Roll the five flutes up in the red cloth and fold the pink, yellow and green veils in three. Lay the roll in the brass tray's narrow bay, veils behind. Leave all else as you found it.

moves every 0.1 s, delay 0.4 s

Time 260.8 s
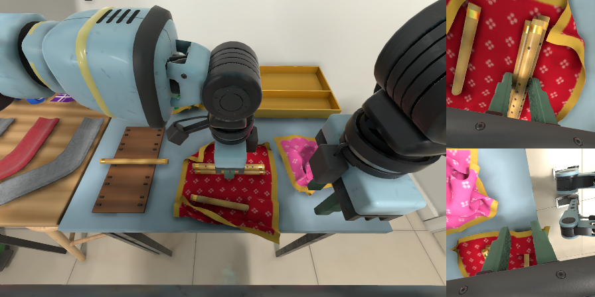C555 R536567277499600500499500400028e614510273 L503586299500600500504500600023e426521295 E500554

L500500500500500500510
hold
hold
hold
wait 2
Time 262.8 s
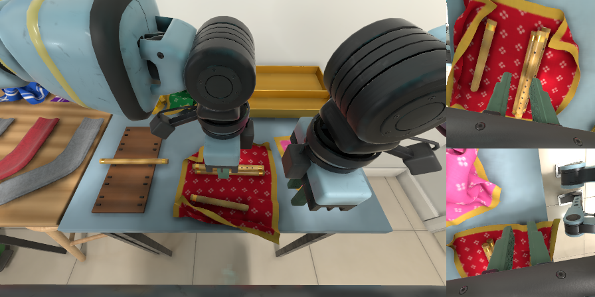C555 R529572281500600500499500400019e608512279 L499578294501600501506499600026e422517294 E500554

R497510503 L495503491500502501500
R498510502 L498506494500502501500
R498510502 L499509496500502500500
R498510502 L499510497
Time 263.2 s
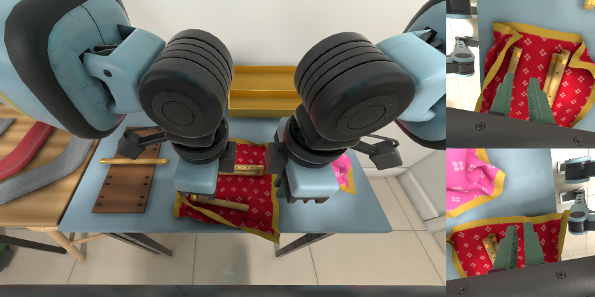C555 R525576285500600499499499400010e603515282 L492577284500600500513500599020e416515292 E500554

R499509501 L499509497500501500500
R500507500e500499500 L500507498
R500504500e500498500
L500502500
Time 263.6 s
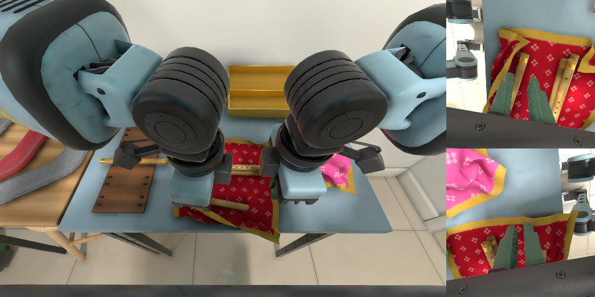C555 R524581286500600500499500400010e602517284 L491580282500600500516500599020e415516292 E500554

hold
hold
hold
hold
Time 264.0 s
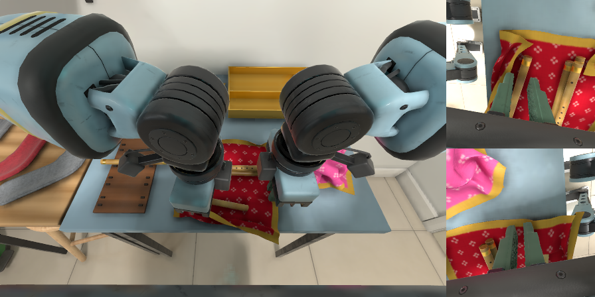C555 R524584286500600500499500400010e601518284 L491583281500600500516500599020e415518293 E500554

hold
R500501500 L500501500
R500502500 L500503500
R500503500 L500505500
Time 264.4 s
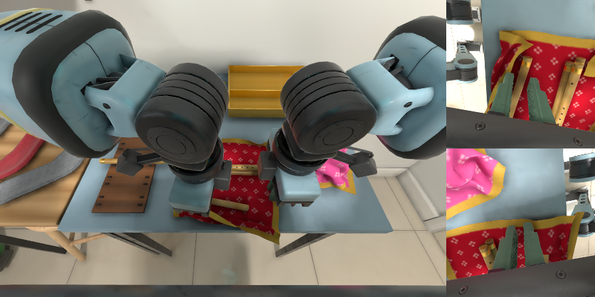C555 R524583286500600500499500400010e601518284 L491583281500600500516500599020e415518293 E500554

R500504500 L500505500
R500504499 L500505500
R500504499 L500505500
R500503500 L501505500
R500503500 L501504500
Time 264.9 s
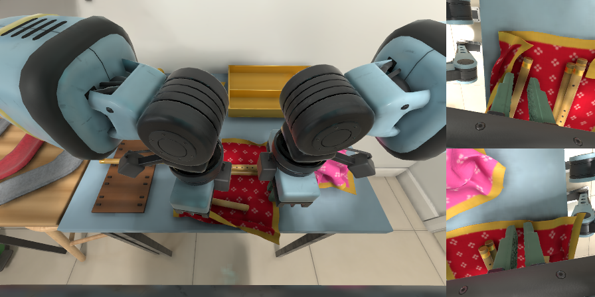C555 R524584286500600500499500400010e601518284 L491584281500600500516500599020e415519293 E500554

hold
hold
hold
L500500500500500500488
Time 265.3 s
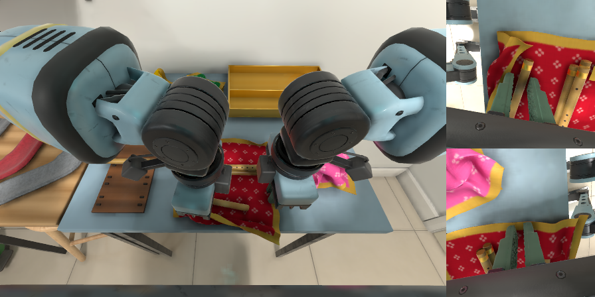C555 R524586286500600500499500400010e601519285 L491586281500600500516500599020e415520293 E500554

hold
hold
hold
hold
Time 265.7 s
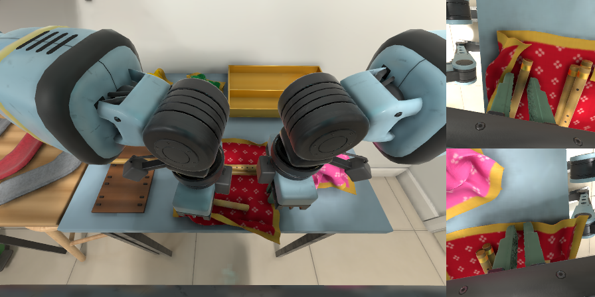C555 R524586286500600500499500400010e601519285 L491586281500600500516500599019e416520293 E500554

hold
L499499501500501500500
L499499502500502500500
L498498503500502500500
L498498503500503500500
L497498503500503500500
L497498503500503500500
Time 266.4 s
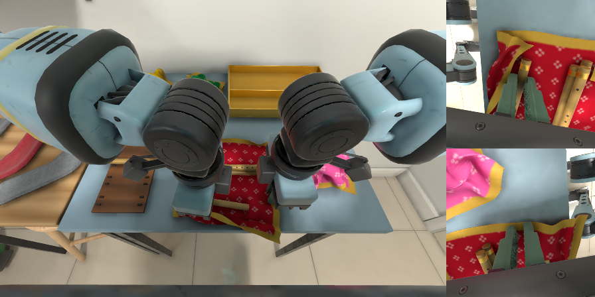C555 R524586286500600500499500400010e601519285 L491586281500600500517500599011e415520293 E500554

L496499504500503500500
L494499504500503500500e493498498
L493499503500503500500e492496497
L493498503500503500500
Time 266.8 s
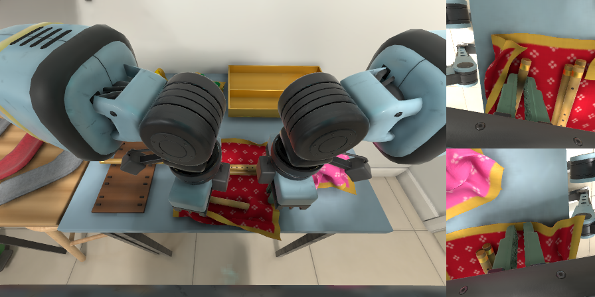C555 R524586286500600500499500400010e601519285 L490586282500600500521500598011e414520293 E500554

L493499503500503500500
L492501502500502500500
L492499503
L493498503
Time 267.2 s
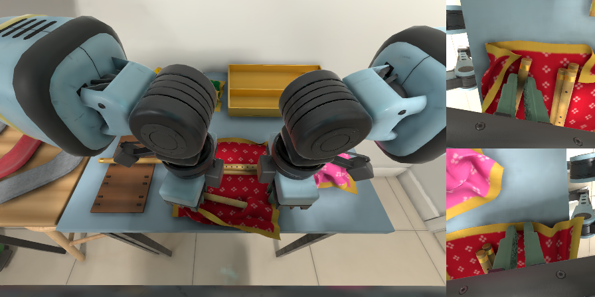C555 R524586286500600500499500400010e601519285 L487585284500600500526500597011e411519292 E500554

L493498503
L492499503
L492499502
L493499502
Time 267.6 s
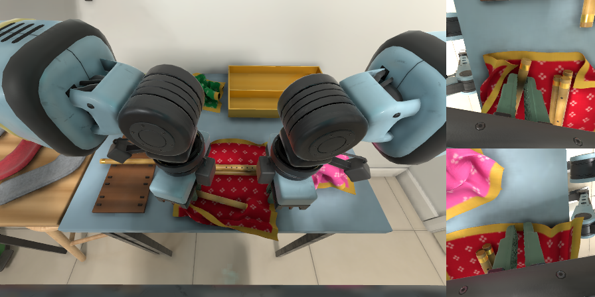C555 R524586286500600500499500400010e601520285 L484585285500600500528500596011e408520291 E500554

L493499502
L493499502
L495499501
L496499501
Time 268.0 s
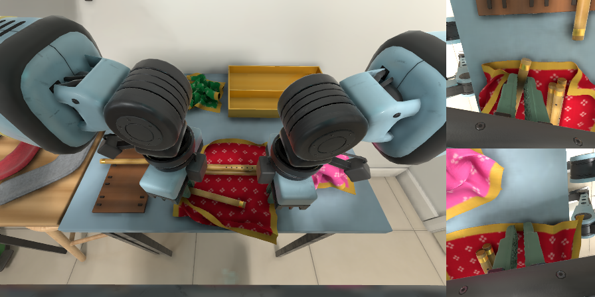C555 R524586286500600500499500400010e601520285 L481584286500600500528500596011e404520290 E500554

hold
hold
hold
R501497500 L502499501
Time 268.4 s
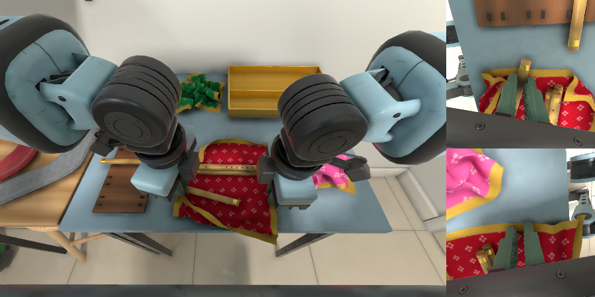C555 R524586286500600500499500400010e601520285 L479584287500600500528500596011e402520288 E500554

R501494500 L504499501500498500500
R501491501 L506498502500497500500
R501489501 L507498502500496500500
R501488501 L508498503500495500500
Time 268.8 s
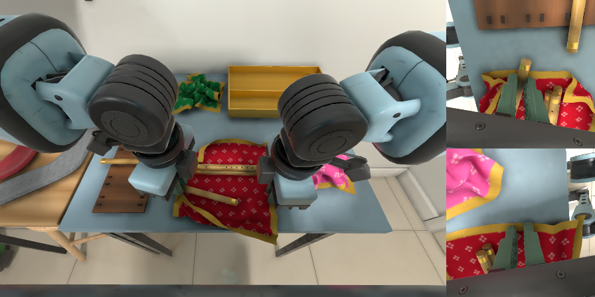C555 R524586286500600500499500400010e601520285 L478584287500600500528500596011e401520288 E500554

R501487501 L508499503500495500500
R503486504 L509500502499495500500
R506485507 L510500502499495500500
R510485511 L512501503500494500500
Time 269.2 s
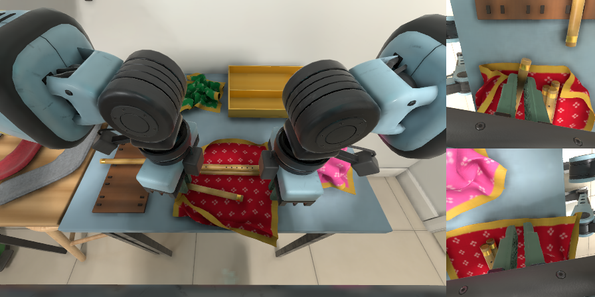C555 R524582286500600500499500400010e602518284 L481583288500600500524500597011e403520289 E500554

R512484514 L512501503500493499500e512495503
R514484518 L512501503500493499500e512496503
R515485519 L511501503500494500500
R515487520 L509502502500495500500
